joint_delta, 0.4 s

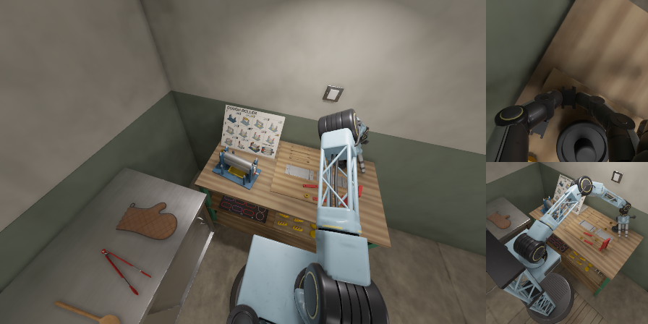R joints -6 72 -39 68 36 41 123, 913 -258 901, 13 -28 -95, -90 -44 0, 17, tips 0 -19 177, 30 125 157, 0 22 179, -30 123 158. Torso joints 631. Base. Head 17 52. Camera 13 249 1775, 59 17 -79, 29 -96 1

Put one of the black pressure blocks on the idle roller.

R541455580558485422303485t500505499i500500500m500493498r500502498 B500500500 E499500
